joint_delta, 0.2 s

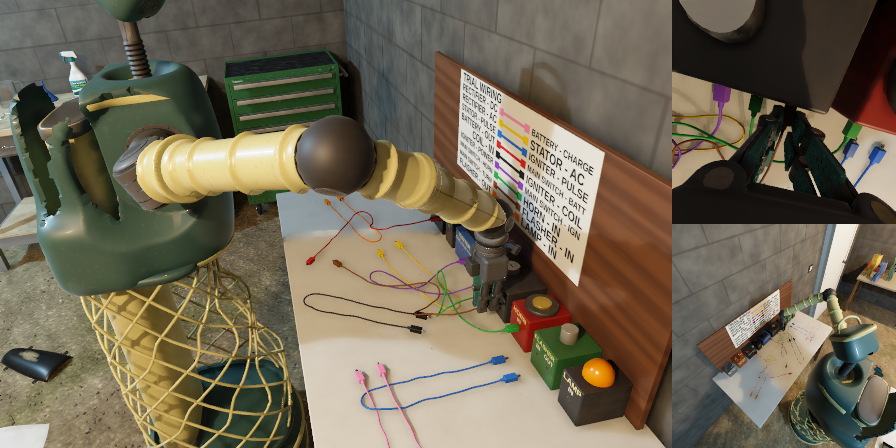R joints 115 45 35 95 -72 -54 34, 771 -380 61, 1 0 -100, 2 -100 0, 13. Torso joints 705. Base. Camera 356 -1246 850, 8 86 -51, 99 -14 -9

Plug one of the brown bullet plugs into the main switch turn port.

R494494504487507499492487 B500500500
